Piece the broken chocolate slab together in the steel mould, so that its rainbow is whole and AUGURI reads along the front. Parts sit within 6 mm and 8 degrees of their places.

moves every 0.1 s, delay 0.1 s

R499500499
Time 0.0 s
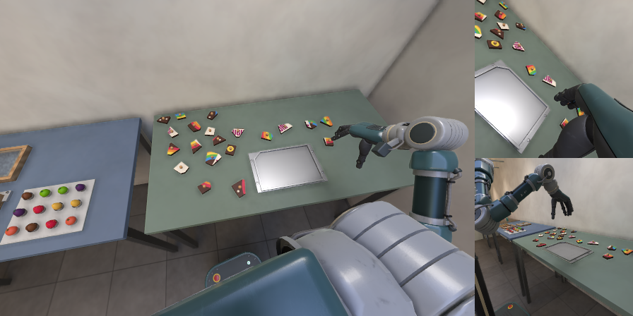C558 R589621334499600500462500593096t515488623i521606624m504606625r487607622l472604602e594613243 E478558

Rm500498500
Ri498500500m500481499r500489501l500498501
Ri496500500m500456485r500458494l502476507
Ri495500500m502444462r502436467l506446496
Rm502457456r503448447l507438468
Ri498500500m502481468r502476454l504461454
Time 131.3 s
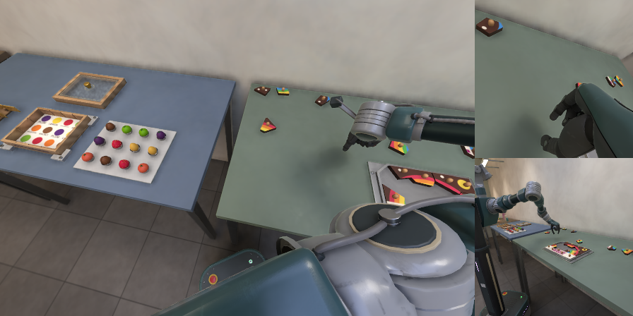C558 R595624341500600501581500559014t515526625i515567626m506543574r490540566l478539560e619534268 E478558

hold
hold
hold
E494498
E473492
E441483
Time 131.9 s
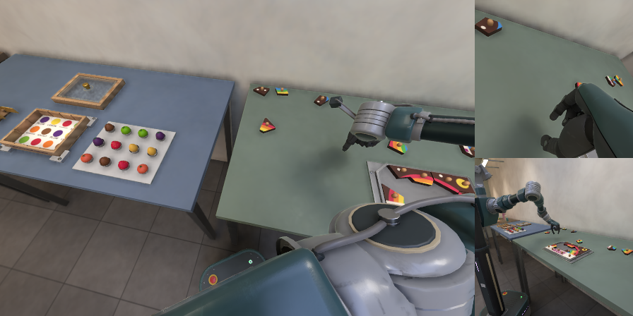C558 R594624342500600501580500560014t515526625i515567626m506543574r490540566l478539560e619534269 E477558

E409474
E392469
E395470
E420477
hold
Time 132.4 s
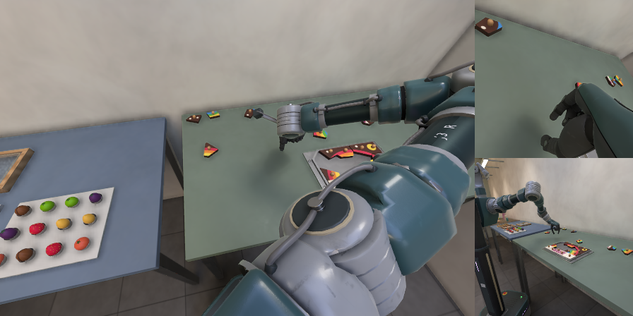C551 R537626370499600501546500589014t515526625i515567626m506543574r490540566l478539560e592536315 E452551

hold
hold
hold
hold
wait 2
R490499502500498500500
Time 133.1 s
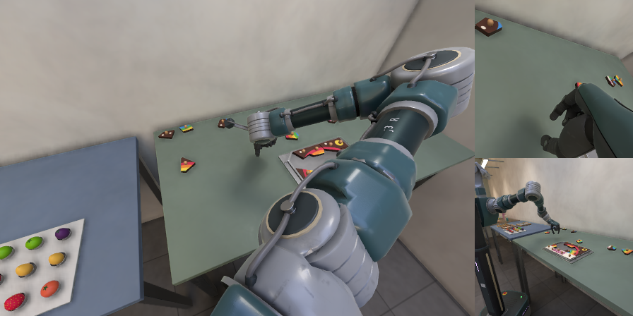C549 R521627372499600500535500594014t515526625i515567626m506543574r490540566l478539560e581537324 E445549

R479499507500495500500
R462500514500492500500
R450500519500489500500
R440500522500487500500
R437499523500486500500
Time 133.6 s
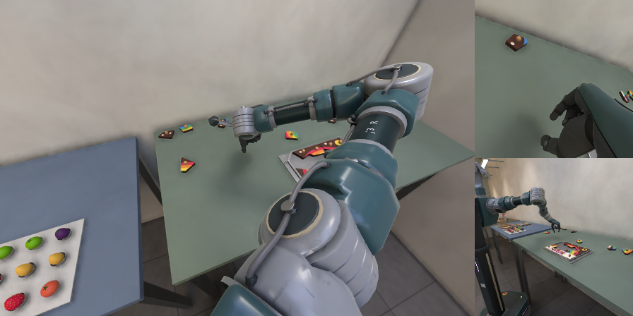C549 R505627378499600500523500597014t515526625i515567626m506543574r490540566l478539560e575544331 E445549

R436498523501486500500
R436498523501486500500
R436499523501485500500
R436499524501485500500e454528516
R437499524501486501500e450522514
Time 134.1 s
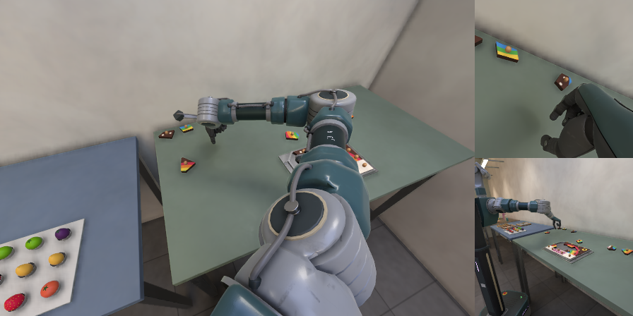C549 R476626389500600499501501600014t515526625i515567626m506543574r490540566l478539560e556563343 E445549

R437498524501486501500
R437498523500486500500
R437499523500485500500
R437499524501486501500
R439500523501486501500
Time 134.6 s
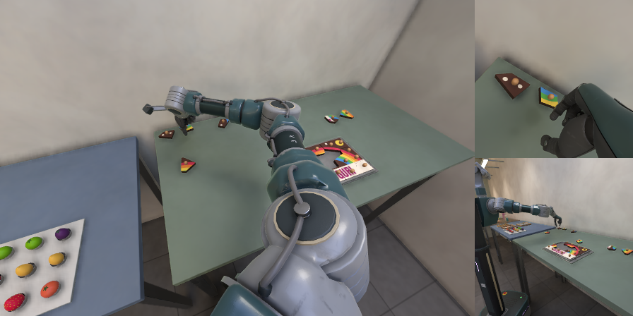C549 R440627402500600498473502596014t515526625i515567626m506543574r490540566l478539560e528573347 E445549

R447505520501488501500
R457510516501490501500
R473513511502494500500
R485512506502497500500
R496508502
